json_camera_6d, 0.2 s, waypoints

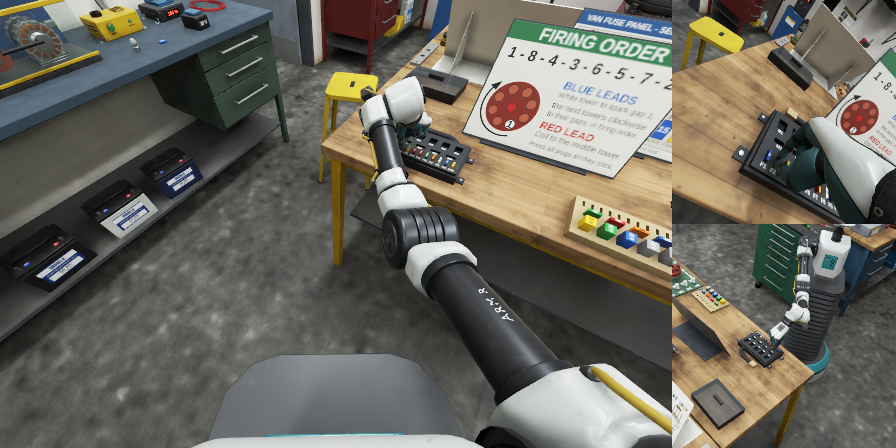R 195 -236 756, 3 53 85, 54 -72 43, 0, tips 16 40 121, 16 60 124, 6 45 63, -10 43 56, -22 42 51. Base. Camera 531, 0 -59 -81
{"arm": {"position": [0.195, -0.236, 0.756], "rotation": [-0.839, -0.446, 0.313, 0.544, -0.719, 0.433], "gripper": 0.000, "thumb": [0.016, 0.040, 0.121], "index": [0.016, 0.060, 0.124], "middle": [0.006, 0.045, 0.063], "ring": [-0.010, 0.043, 0.056], "little": [-0.022, 0.042, 0.051]}, "base": [0.000, 0.000, 0.000]}

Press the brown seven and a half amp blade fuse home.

{"arm": {"position": [0.193, -0.232, 0.754], "rotation": [-0.839, -0.445, 0.315, 0.543, -0.730, 0.415], "gripper": 0.000, "thumb": [0.017, 0.051, 0.117], "index": [0.019, 0.044, 0.119], "middle": [0.006, 0.045, 0.063], "ring": [-0.010, 0.043, 0.056], "little": [-0.021, 0.041, 0.051]}, "base": [0.000, 0.000, 0.000]}
